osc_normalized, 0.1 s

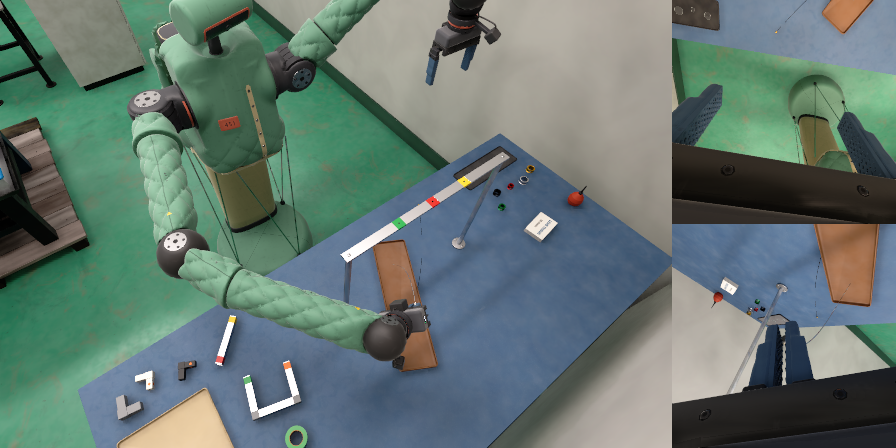R 981 95 290, -24 71 -67, -52 -67 -53, 5. L 584 452 595, 0 0 -100, 0 -100 0, 110. Camera 1186 -268 1204, -48 30 -83, 53 85 0

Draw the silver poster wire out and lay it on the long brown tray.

[0.100, -0.041, -0.100, -0.047, -0.042, 0.012, 1.00, 0.003, 0.000, -0.002, 0.000, 0.000, 0.000, -1.00]
